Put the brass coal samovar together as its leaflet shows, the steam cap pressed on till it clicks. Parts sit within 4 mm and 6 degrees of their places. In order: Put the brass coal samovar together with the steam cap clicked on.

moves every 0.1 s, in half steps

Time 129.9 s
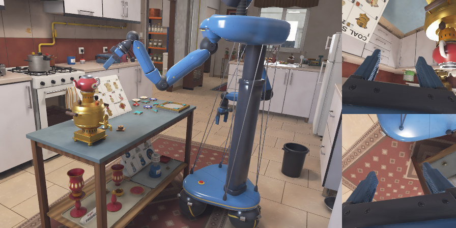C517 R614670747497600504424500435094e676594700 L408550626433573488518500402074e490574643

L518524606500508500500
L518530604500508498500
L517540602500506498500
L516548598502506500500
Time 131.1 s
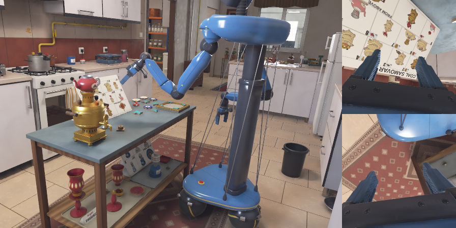C517 R614670747497600504424500435094e676594700 L421584687433574498502499400074e515594671

L517558592500510498500
L518558594500512498500
L518556594500512498500
L518556594500512498500
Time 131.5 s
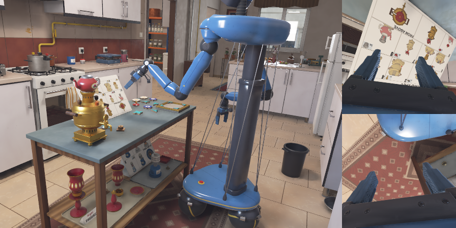C517 R614670747497600504424500435094e676594700 L426596708434575504493499400074e522596675

L518556594502512498500
L518554594502512498500
L518554594500512500500
L520554596500512500500
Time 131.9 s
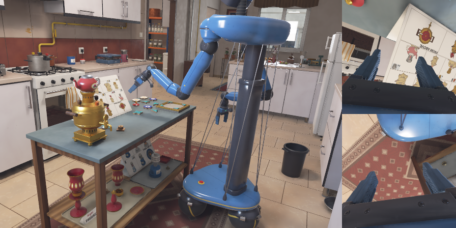C517 R614670747497600504424500435094e676594700 L431608729435575510485500401074e525596680

L520554596500514498500
L518554596500514498500
L516556596500512498500
L517556592500512498500
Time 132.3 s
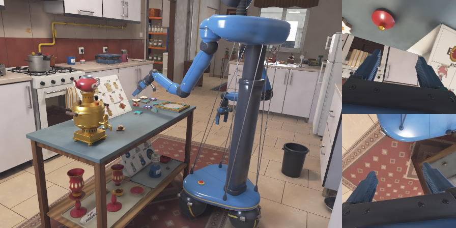C517 R614670747497600504424500435094e676594700 L435618747437576515476500403074e526594687

L513550579500512498500
L507546561500512498500
L501528535
L499512512500502498500
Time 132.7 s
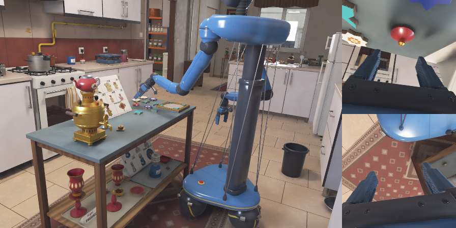C517 R614670747497600504424500435094e676594700 L437626760439576520469500405074e525592692

hold
hold
L485530505500500500466
L476554505
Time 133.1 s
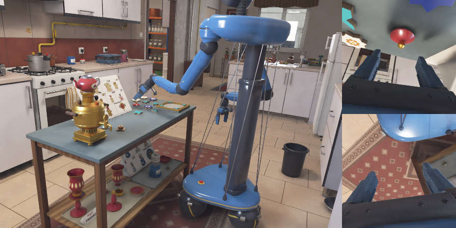C517 R614670747497600504424500435094e676594700 L436630760439577520469500405074e524591693

L478558505
L482550506
L489530506
L495512503
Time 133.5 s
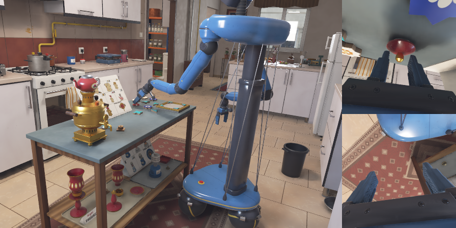C517 R614670747497600504424500435094e676594700 L433638761439577520469500405040e522590694

hold
hold
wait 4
L497506505
hold
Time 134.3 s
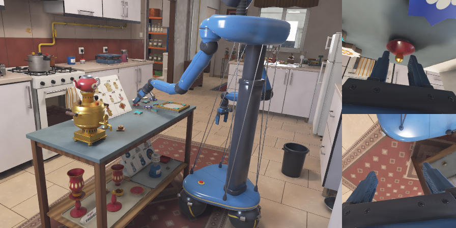C517 R614670747497600504424500435094e676594700 L434638761439577520469500405040e522590694

hold
hold
L495506503500500500467
hold
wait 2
